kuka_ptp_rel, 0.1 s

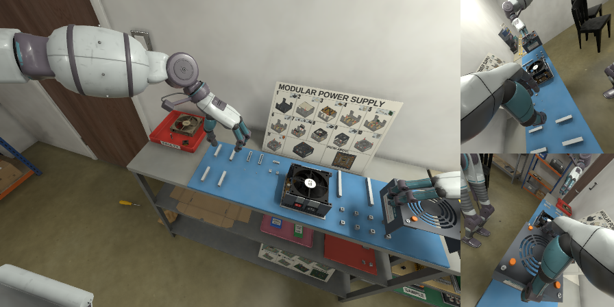R joints 41 81 -36 106 116 -71 -72, 506 -432 1019, 0 1 -100, 7 100 1, 119, tips 22 -26 145, 30 141 147, 5 140 148. L joints 114 57 -114 112 121 -45 -53, 576 146 1056, 1 -4 -100, 0 100 -4, 58, tips 21 -19 153, 30 -97 154, 6 -97 155. Torso joints 541. Base. Head 14 48. Camera 138 20 1518, 65 16 -75, 25 -97 0

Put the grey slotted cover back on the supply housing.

R: PTP_REL {A1 1.49, A2 -2.23, A3 -0.09, A4 0.98, A5 -2.07, A6 -0.68, A7 3.19}
L: PTP_REL {A1 0.09, A2 0.18, A3 0.04, A4 0.14, A5 -0.03, A6 -0.09, A7 0.02}
L: GRIP(57.8)
